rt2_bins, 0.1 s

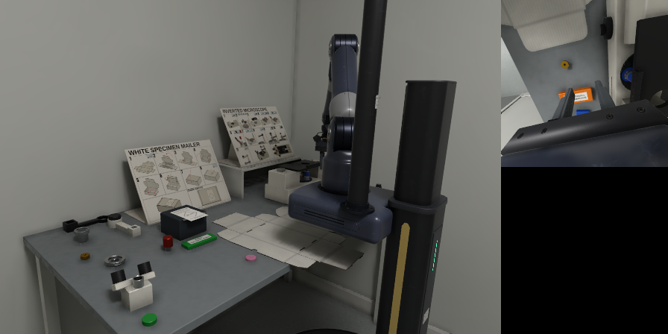R 327 -357 922, 0 0 -100, 99 13 1, 41. Base. Camera -442 996 1265, 66 -72 -22, -74 -68 2

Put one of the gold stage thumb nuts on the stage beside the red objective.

0 116 133 116 128 129 133 160 128 128 128
